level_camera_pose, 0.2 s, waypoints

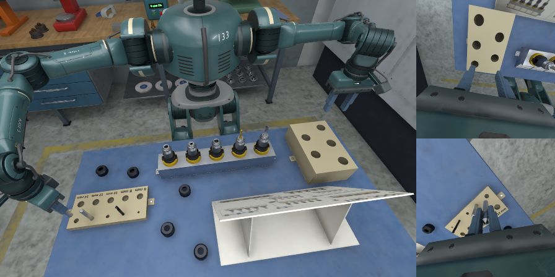R -443 565 223, 0 100 0, -92 0 38, 13. L 398 453 502, 0 100 0, -100 0 -6, 46. Base. Camera 690, -2 77 64, 100 3 0
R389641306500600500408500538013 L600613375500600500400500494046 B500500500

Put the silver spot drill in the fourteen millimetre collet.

R414624318500600500408500538000 L600613376500600500400500494046
